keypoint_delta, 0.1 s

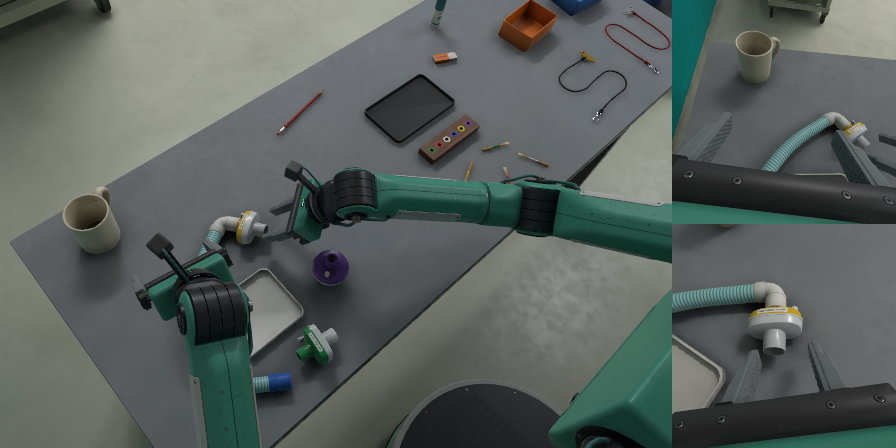R -45 943 541, -68 73 11, 17 1 99, 52. L -189 806 382, -43 65 62, 82 0 57, 110. Camera 987, 7 86 50, 100 -8 0

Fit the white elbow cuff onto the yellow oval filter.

R522470496488494461502495540 L500500500
